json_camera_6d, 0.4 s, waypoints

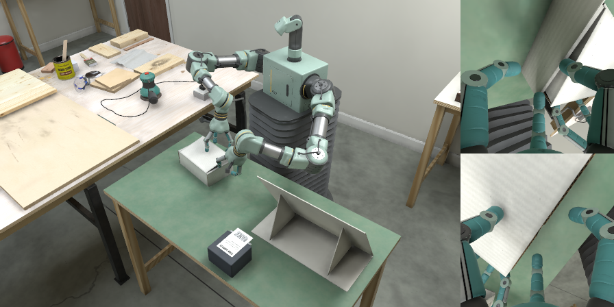R -63 -33 1901, -12 86 50, 76 -24 60, 93, tips 0 -56 147, 46 27 147, -46 26 147. L -5 56 1807, -29 44 85, -96 -10 -28, 55, tips 0 41 146, 29 -16 146, -29 -13 145. Base. Camera 1236, -4 -79 -62
{"right": {"position": [-0.063, -0.033, 1.901], "rotation": [-0.635, -0.455, 0.624, 0.763, -0.239, 0.601], "gripper": 0.093, "thumb": [0.000, -0.056, 0.147], "index": [0.046, 0.027, 0.147], "middle": [-0.046, 0.026, 0.147]}, "left": {"position": [-0.005, 0.056, 1.807], "rotation": [0.042, 0.893, -0.449, -0.956, -0.096, -0.279], "gripper": 0.055, "thumb": [0.000, 0.041, 0.146], "index": [0.029, -0.016, 0.146], "middle": [-0.029, -0.013, 0.145]}, "base": [0.000, 0.000, 0.000]}

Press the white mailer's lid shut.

{"right": {"position": [-0.056, -0.026, 1.912], "rotation": [-0.635, -0.454, 0.625, 0.771, -0.315, 0.554], "gripper": 0.090, "thumb": [0.000, -0.051, 0.147], "index": [0.047, 0.026, 0.147], "middle": [-0.046, 0.027, 0.147]}, "left": {"position": [-0.003, 0.067, 1.819], "rotation": [0.061, 0.891, -0.450, -0.967, -0.060, -0.248], "gripper": 0.058, "thumb": [0.000, 0.038, 0.146], "index": [0.032, -0.018, 0.146], "middle": [-0.031, -0.018, 0.146]}, "base": [0.000, 0.000, 0.000]}
